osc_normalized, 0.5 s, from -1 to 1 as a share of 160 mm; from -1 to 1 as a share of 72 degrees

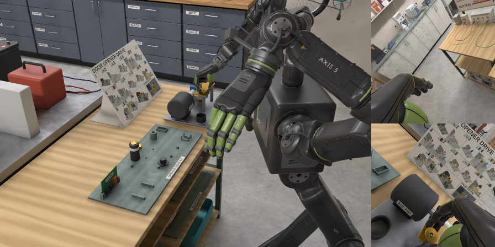R 233 -583 123, 2 1 -100, 96 -27 2, 21, tips 15 29 125, 24 64 126, 6 66 126, -10 40 65, -21 39 60. L 269 416 508, 0 1 -100, -77 -64 -1, 96, tips 15 12 123, 21 -106 124, 4 -106 125, -13 -107 122, -28 -104 102. Base. Camera 385 1085 939, -3 -86 -51, -100 5 -1

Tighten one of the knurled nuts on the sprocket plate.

[-0.003, -0.011, 0.001, -0.002, 0.000, -0.032, 0.93, 0.019, 0.158, -0.086, -0.011, -0.060, -0.038, -0.005, -0.048, -0.043, 0.000, 0.000, -0.020, 0.005, 0.008, -0.027, 0.001, 0.005, -0.002, 0.000, 0.000, 0.000, -1.00, 0.000, 0.000, 0.000, 0.000, 0.000, 0.000, 0.000, 0.000, 0.000, 0.000, 0.000, 0.000, 0.000, 0.000, 0.000, 0.000, 0.000, 0.000]
